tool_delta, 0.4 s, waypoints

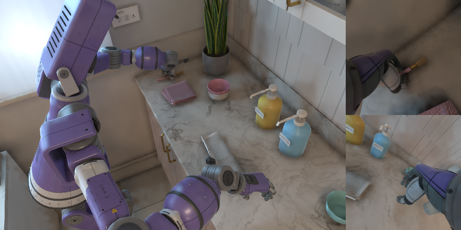R 181 841 471, 14 99 3, 96 -15 24, 36, tips 15 21 124, 21 72 125, 4 72 125, -13 73 121. L -109 987 1297, 0 100 0, 37 0 -93, 0, tips 17 -35 106, 19 -56 107, 7 -44 65, -10 -41 58. Camera 983, -7 70 71, 100 9 0

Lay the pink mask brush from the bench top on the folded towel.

R500500500500500500501t500499500i500500500m500500500 L500500484t500497498i501503498m500499497r500499498
